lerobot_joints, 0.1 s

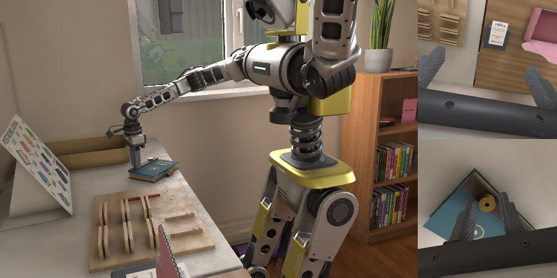R joints 60 63 -78 79 -101 73 1, 452 -422 49, 0 0 -100, 27 -96 0, 31. L joints -22 141 50 83 -44 107 -148, 391 266 527, 0 0 -100, 0 100 0, 110. Torso joints 448. Base. Camera 494 909 504, -24 -93 -27, -97 26 -4
{"right_j1.pos": 59.7, "right_j2.pos": 62.9, "right_j3.pos": -78.2, "right_j4.pos": 78.9, "right_j5.pos": -100.8, "right_j6.pos": 72.5, "right_j7.pos": 0.7, "right_grip.pos": 29, "left_j1.pos": -22.4, "left_j2.pos": 140.8, "left_j3.pos": 49.8, "left_j4.pos": 83.0, "left_j5.pos": -44.2, "left_j6.pos": 106.6, "left_j7.pos": -147.9, "left_grip.pos": 100, "t1.pos": 448.4, "forward.pos": 0.0, "left.pos": 0.0, "turn_left.pos": 0.0}

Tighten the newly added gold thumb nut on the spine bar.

{"right_j1.pos": 60.1, "right_j2.pos": 63.0, "right_j3.pos": -78.8, "right_j4.pos": 79.0, "right_j5.pos": -100.6, "right_j6.pos": 72.2, "right_j7.pos": -28.2, "right_grip.pos": 29, "left_j1.pos": -22.4, "left_j2.pos": 140.8, "left_j3.pos": 49.8, "left_j4.pos": 83.0, "left_j5.pos": -44.2, "left_j6.pos": 106.6, "left_j7.pos": -147.8, "left_grip.pos": 100, "t1.pos": 448.4, "forward.pos": 0.0, "left.pos": 0.0, "turn_left.pos": 0.0}
